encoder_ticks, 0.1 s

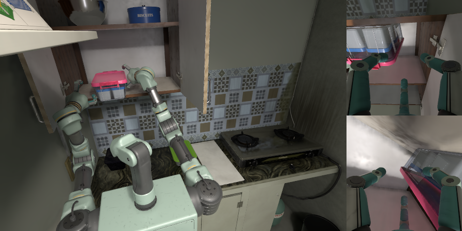R joints 103 -6 -15 57 44 -89 -51, 735 -21 1629, 94 30 -14, -30 95 6, 90, tips 0 -53 147, 47 26 147, -46 27 146. L joints 87 6 -1 119 64 -138 -3, 553 213 1610, 99 -10 12, 14 88 -46, 79, tips 0 48 147, 41 -24 146, -41 -24 147. Torso joints 488. Base. Camera -371 1 1864, 87 -22 -43, -27 -96 -4
3222,1978,1875,2693,2546,1037,1470,90,0,-53,147,47,26,147,-46,27,146,3032,2115,2031,3406,2780,478,2012,79,0,48,147,41,-24,146,-41,-24,147,488,0,0,2048

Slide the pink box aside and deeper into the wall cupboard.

3252,1930,1846,2613,2500,1099,1483,90,0,-53,147,46,28,147,-45,27,146,3021,2109,2035,3423,2757,479,2031,80,0,48,147,42,-24,146,-41,-24,147,489,0,0,2048
